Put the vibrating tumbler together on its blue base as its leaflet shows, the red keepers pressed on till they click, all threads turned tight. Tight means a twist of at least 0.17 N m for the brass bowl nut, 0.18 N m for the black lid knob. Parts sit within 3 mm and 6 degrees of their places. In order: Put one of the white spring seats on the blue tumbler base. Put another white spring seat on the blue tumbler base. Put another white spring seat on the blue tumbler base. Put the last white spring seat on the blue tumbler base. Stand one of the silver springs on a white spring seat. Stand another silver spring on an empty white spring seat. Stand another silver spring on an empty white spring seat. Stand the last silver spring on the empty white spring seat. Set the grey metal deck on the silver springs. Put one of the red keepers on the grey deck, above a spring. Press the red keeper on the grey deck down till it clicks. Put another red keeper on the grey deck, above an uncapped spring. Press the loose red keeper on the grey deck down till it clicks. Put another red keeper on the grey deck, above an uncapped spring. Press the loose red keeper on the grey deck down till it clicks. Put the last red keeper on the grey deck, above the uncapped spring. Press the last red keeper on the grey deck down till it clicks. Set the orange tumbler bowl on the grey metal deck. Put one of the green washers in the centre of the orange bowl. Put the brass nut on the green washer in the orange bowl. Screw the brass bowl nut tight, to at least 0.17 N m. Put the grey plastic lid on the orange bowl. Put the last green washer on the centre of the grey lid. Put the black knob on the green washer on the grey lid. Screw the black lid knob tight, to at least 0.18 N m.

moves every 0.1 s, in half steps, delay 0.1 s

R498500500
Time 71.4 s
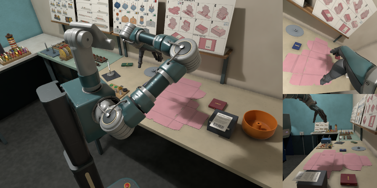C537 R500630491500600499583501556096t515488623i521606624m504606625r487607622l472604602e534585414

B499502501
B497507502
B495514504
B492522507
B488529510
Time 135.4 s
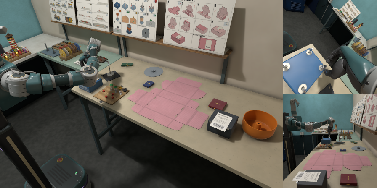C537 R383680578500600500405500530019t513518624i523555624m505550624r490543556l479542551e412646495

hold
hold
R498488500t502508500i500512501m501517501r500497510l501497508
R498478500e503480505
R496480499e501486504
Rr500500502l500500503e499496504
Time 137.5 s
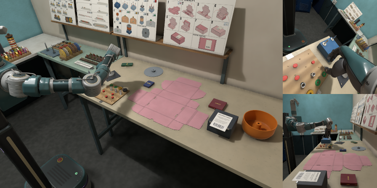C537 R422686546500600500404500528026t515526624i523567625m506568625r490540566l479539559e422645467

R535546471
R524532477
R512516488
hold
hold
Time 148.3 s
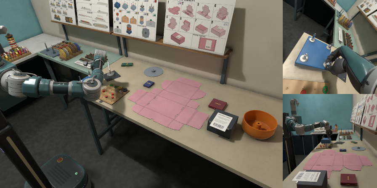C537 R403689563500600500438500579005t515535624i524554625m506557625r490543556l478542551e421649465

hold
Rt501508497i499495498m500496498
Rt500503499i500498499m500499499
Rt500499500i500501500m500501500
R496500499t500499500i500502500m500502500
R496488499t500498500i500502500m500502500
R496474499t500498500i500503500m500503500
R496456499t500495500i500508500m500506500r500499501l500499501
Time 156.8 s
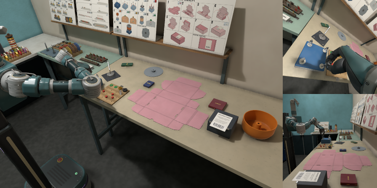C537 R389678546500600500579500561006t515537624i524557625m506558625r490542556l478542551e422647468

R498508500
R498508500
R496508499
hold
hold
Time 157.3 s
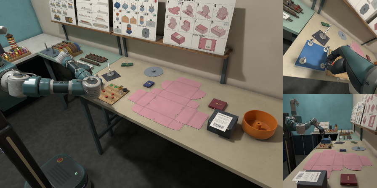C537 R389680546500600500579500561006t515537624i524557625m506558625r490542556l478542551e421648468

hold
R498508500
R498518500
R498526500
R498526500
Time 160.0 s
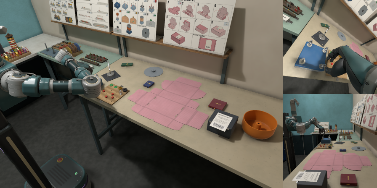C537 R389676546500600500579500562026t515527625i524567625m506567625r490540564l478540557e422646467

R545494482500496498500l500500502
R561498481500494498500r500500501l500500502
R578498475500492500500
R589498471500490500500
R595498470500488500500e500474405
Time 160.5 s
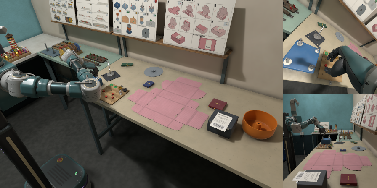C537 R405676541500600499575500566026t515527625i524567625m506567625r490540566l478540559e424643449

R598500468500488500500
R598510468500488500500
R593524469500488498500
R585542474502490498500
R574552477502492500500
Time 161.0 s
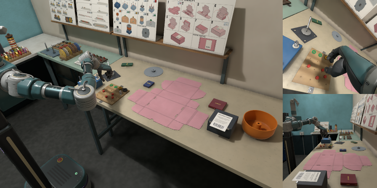C537 R431679533500600499568501574026t515527625i524567625m506567625r490540566l478540559e422639431

R562556479500494500500
R551550483500496498500
R536540487
R526530490
R513516494
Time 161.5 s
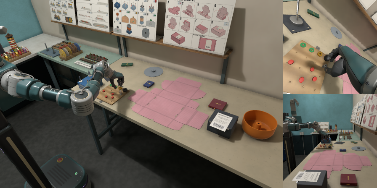C537 R445692528500600499565500576026t515527625i524567625m506567625r490540566l478540559e420640427

hold
hold
hold
R496514501
R496530501
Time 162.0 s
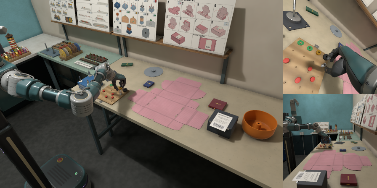C537 R447695528500600500565500576026t515527625i524567625m506567625r490540566l478540559e420640427

R496534501
R498524500
R498516500
R498510500
R498510500
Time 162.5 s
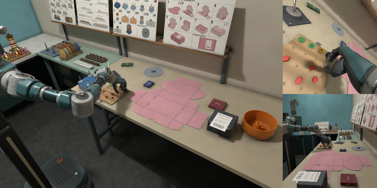C537 R446701528500600499565500576026t515527625i524567625m506567625r490540566l478540559e420642427

R498512500
R496508499
R496502499
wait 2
Rt500506500i500495500m501496501
hold
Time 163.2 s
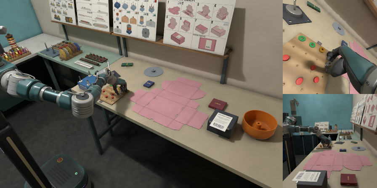C537 R446703528500600500565500576026t515527625i524567625m506567625r490540566l478540559e420643427

Ri500495500m500495500
Rt500505500i500495500m500494500
Rt500505500i500495500m500494500
Rt500505500i500495500m500495500
Rt500501500i500494500m500499500
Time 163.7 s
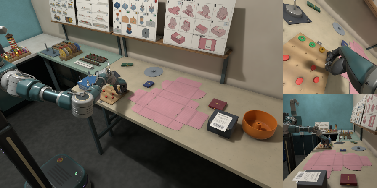C537 R446703528500600499565500576010t515534625i524559626m506559626r490540566l478540559e420643427

Rt500502499i500499500m500498499
Rt501507498i499498499m500496498r500500499l501500499
Rt501512496i499497498m500494497r500500497l501500498
R498494500t501510497m500495498l501500497
R498486500r500500497
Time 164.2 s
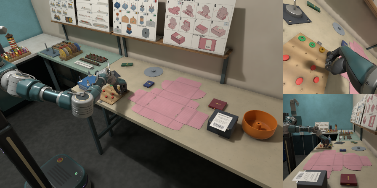C537 R446703528500600499565500576007t515536624i524558625m507559626r490540564l479540558e420643427

R494478501r500500497l501500498
R488474502m499494498l501500498
R479468507t501509497r500500497l500500498e503488505
R466460513500498500500l500500498
R450450521500484500500t500509497i499496498r500501497l500500498
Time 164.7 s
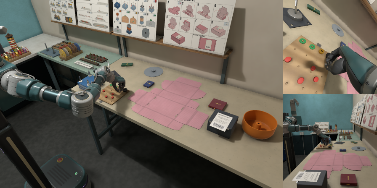C537 R444697529500600500565500576006t516536624i524557625m506558626r490540560l479540555e420641428

R436440525500462500500t499509497l500501498
R427434530500440500500r500501498l500501498
R418432532498422500500t499510497i499495499m500494497r500501498
R412440536498410500500t499511497l500501499
R407456539500404500500r500501499l500501499
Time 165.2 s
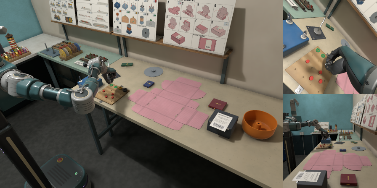C537 R426681536501600499523501597006t516537624i524557625m506558626r490541557l478541552e422638432

R405474541500402502500r499501499
R403486540500402502500e511512576
R401492540500402502500
R399494542500404500500
R397496543500408500500
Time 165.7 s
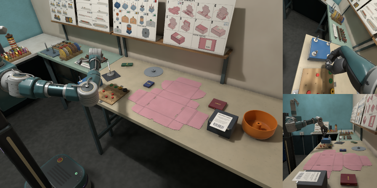C537 R402676546500600499440501580006t516537624i524557625m506558625r490542556l478542551e424642452

R395496543500414500500
R399496540498432502500
R410494535498454500500e481502586
R427496528500476500500e485496560
R444496522t498507497i499496498m500496498r500501500
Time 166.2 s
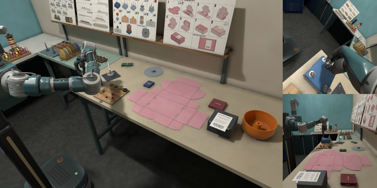C537 R377675557501600499405501531006t516537624i524557625m506558625r490542556l478542551e420644477

R464498513
R483498506500500500500
Ri499497499
hold
hold
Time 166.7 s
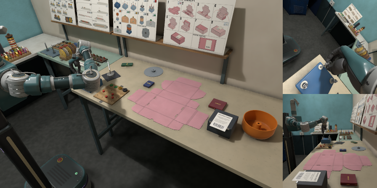C537 R371674559500600499405500530006t515536624i524557625m506558625r490543556l478542551e419644481

R498508500
R500514500
R500516500
R500512500
R498510500
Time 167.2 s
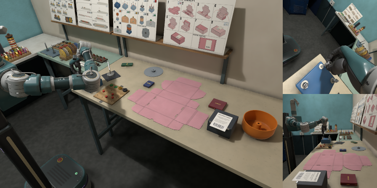C537 R372677559500600499405500530006t515536624i524557625m506558625r490543556l478542551e419646480

R498508500
R496508499
R498508500
R498510500
R498508500
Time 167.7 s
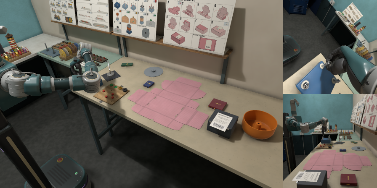C537 R372680559500600499405500530006t515536624i524557625m506558625r490543556l478542551e419647480

hold
R496500499
hold
hold
R498510500
R498520500
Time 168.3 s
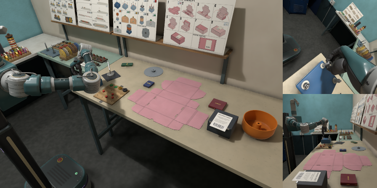C537 R372681559500600499405500530006t515536624i524557625m506558625r490543556l478542551e418647479

R498526500
R498524500
R496522499
R498518500
R498514500
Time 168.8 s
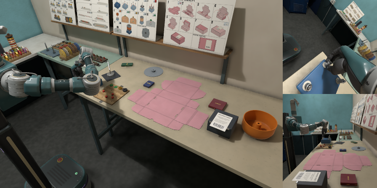C537 R372687559500600499405500530006t515536624i524557625m506558625r490543556l478542551e418650479

R496510499
R496506499
hold
hold
Rt500504499i499498499m500498499
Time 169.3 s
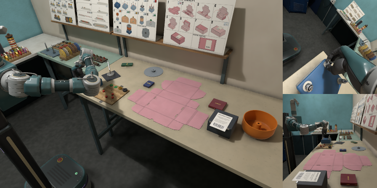C537 R372689559500600499405500530006t514536624i524557625m506558625r490543556l478542551e418651479

Rt500501500i500501500m500500501
Rt500499500m500501500
R498498500t500498500i500502500m500502500
R498490500t500498500i500502500m500502499
R498476500t500497500i500503500m500503500
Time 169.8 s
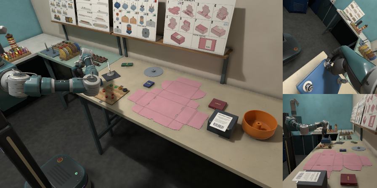C537 R372688559500600499405500530011t514534624i524559625m506560625r490543556l478542551e418651479

R502458502500502500500t500492500i500508500m500509500r500499502l501498502
R511446510502508500500t500487500i500514500m500513500r500498506l501497503
R529444522505530505500t501483500i500517500m500517500r500499505l501498505
R546448533507556509500t501481500i500519500m500518500r500499503e514478472
R559456539506576513500t500481500i500518500m500518500r500500502e516480460
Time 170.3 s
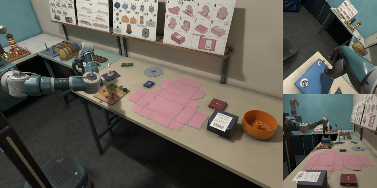C537 R378676564497600502413496549048t515516624i524578625m506579625r490541561l479539556e420646477

R561466541506584517500t500485500i500514500m500514500r500500502l500500502e514486458
R559478541505586519500m500508500r500500502
R555484538503588519500r500500502l500500502
R555492538501588520500t500499500r500500502
R553496538501588522500l501500502
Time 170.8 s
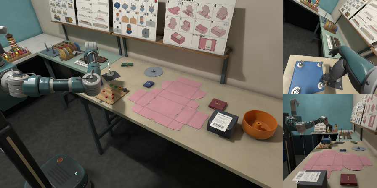C537 R393670575486598511473485595076t515501624i524592625m506592625r490541564l478539558e422643468

R557500541498586524500r500500501
R559500541496586526500r500499501
R562500546494584527500
R566500548492580529500
R564500548493564523500
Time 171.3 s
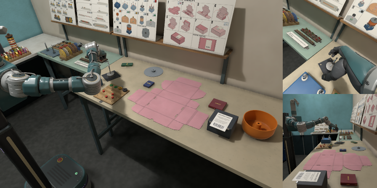C537 R409670586474594521549494587076t515501624i524592625m506592625r490540566l479539560e421643474

R556500543494544515500e487492547
R544500533497524508500e491488535
R531498525
R516500513
hold
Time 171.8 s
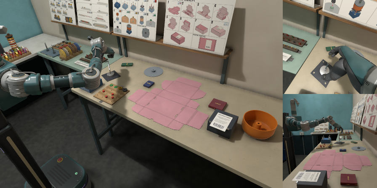C537 R420670595471593524566501575076t515501624i524592625m506592625r490540566l479539560e419641482

hold
hold
hold
R500516500
R500536502
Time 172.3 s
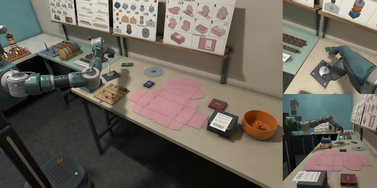C537 R421671595472593524566500575076t515501624i524592625m506592625r490540566l479539560e419642482

R502556502
R501564504
R500568502
R498566502
R498566500
